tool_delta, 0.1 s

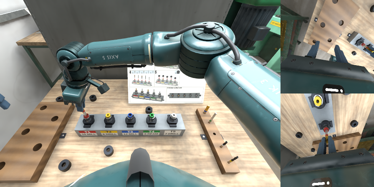R -223 345 285, -25 97 0, 1 0 -100, 8. L -442 274 226, 0 100 0, 95 0 30, 50. Base. Head 0 44. Camera 506, 0 69 72, 100 0 0

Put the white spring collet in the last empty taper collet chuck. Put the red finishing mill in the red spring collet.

R504500515500499500492 L500500500 B500500500
